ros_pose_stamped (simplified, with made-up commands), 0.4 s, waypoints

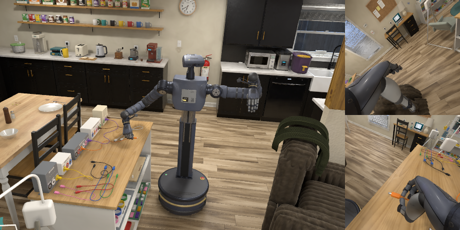R 291 -448 45, -5 36 -93, 99 11 -1, 0, tips 18 36 106, 19 54 107, 7 44 68, -10 41 60, -22 40 54. L 411 452 472, 0 0 -100, -100 0 0, 96, tips 15 12 123, 21 -106 124, 4 -106 125, -13 -107 122, -28 -104 102. Base. Camera 2227 91 1198, -90 -10 -42, -12 99 4
right_pose: {position: {x: 0.2907, y: -0.4479, z: 0.0455}, orientation: {x: -0.658, y: -0.730, z: -0.119, w: 0.140}}
right_gripper: {position: 0.0000}
right_thumb: {thumb_x: 0.0175, thumb_y: 0.0363, thumb_z: 0.1059}
right_index: {index_x: 0.0189, index_y: 0.0539, index_z: 0.1074}
right_middle: {middle_x: 0.0067, middle_y: 0.0436, middle_z: 0.0676}
right_ring: {ring_x: -0.0102, ring_y: 0.0409, ring_z: 0.0597}
right_little: {little_x: -0.0216, little_y: 0.0404, little_z: 0.0543}
left_pose: {position: {x: 0.4106, y: 0.4517, z: 0.4722}, orientation: {x: 0.707, y: -0.707, z: 0.000, w: 0.000}}
left_gripper: {position: 0.0960}
left_thumb: {thumb_x: 0.0150, thumb_y: 0.0120, thumb_z: 0.1231}
left_index: {index_x: 0.0211, index_y: -0.1057, index_z: 0.1242}
left_middle: {middle_x: 0.0040, middle_y: -0.1062, middle_z: 0.1253}
left_ring: {ring_x: -0.0126, ring_y: -0.1069, ring_z: 0.1215}
left_little: {little_x: -0.0282, little_y: -0.1044, little_z: 0.1022}
base: {forward: 0.0000, left: 0.0000, turn_left: 0.000}

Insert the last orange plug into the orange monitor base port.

right_pose: {position: {x: 0.2778, y: -0.4730, z: 0.0622}, orientation: {x: -0.758, y: -0.626, z: -0.138, w: 0.120}}
right_thumb: {thumb_x: 0.0177, thumb_y: 0.0382, thumb_z: 0.1044}
right_index: {index_x: 0.0189, index_y: 0.0513, index_z: 0.1059}
right_middle: {middle_x: 0.0066, middle_y: 0.0436, middle_z: 0.0675}
right_ring: {ring_x: -0.0100, ring_y: 0.0407, ring_z: 0.0593}
right_little: {little_x: -0.0211, little_y: 0.0399, little_z: 0.0549}
left_pose: {position: {x: 0.4102, y: 0.4520, z: 0.4723}, orientation: {x: 0.707, y: -0.707, z: 0.001, w: 0.000}}
base: {forward: -0.0001, left: 0.0000, turn_left: 0.000}
